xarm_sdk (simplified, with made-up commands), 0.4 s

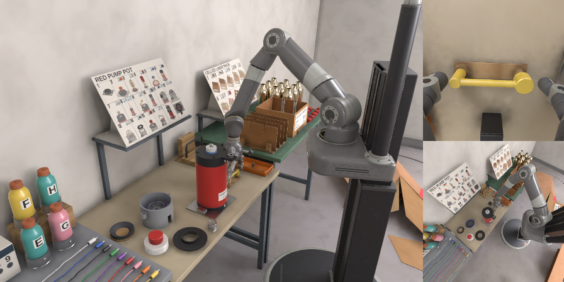R 486 -174 51, 0 1 -100, 36 93 1, 128, tips 0 -76 176, 30 123 159, 0 74 178, -30 125 156. Base. Camera 287 1308 930, 18 -89 -42, -98 -20 -1
arm.set_servo_cartesian([486.0, -173.6, 51.2, 179.2, -0.3, 158.7])
arm.set_gripper_position(712)
arm.move_thumb(0.0, -76.4, 175.8)
arm.move_index(30.3, 122.8, 158.7)
arm.move_middle(0.0, 74.5, 178.0)
arm.move_ring(-30.3, 124.8, 156.4)
base.move(0.0, 0.0, 0.0)

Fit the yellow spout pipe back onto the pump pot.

arm.set_servo_cartesian([486.7, -173.2, 51.8, 179.2, -0.2, 158.7])
arm.set_gripper_position(577)
arm.move_thumb(0.0, -64.5, 175.8)
arm.move_index(30.3, 125.1, 157.2)
arm.move_middle(0.0, 62.5, 178.0)
arm.move_ring(-30.3, 124.9, 156.3)
